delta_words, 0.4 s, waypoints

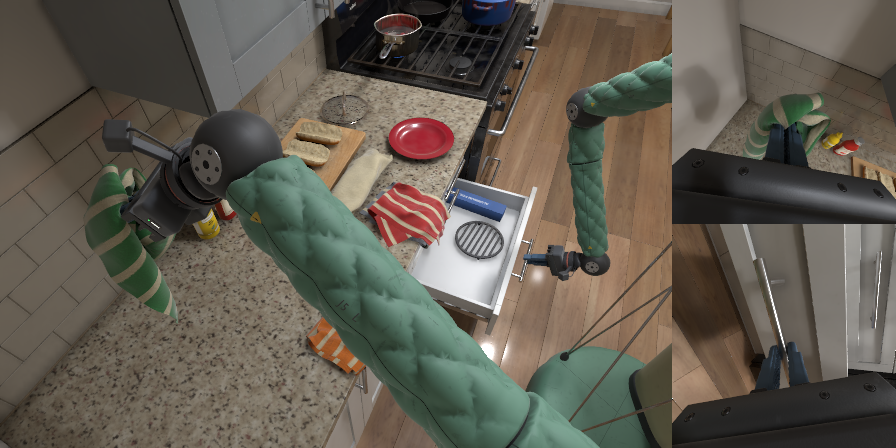R 580 1327 901, -80 44 42, -39 -90 20, 12. L -290 384 364, -82 53 20, 23 0 97, 4. Base. Camera 1366, -6 76 64, 100 8 0

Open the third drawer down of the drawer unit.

R right 12 up 1 near 7 tipaway 0 close 12 L right 1 up 1 tipaway 0 close 3 B499500500
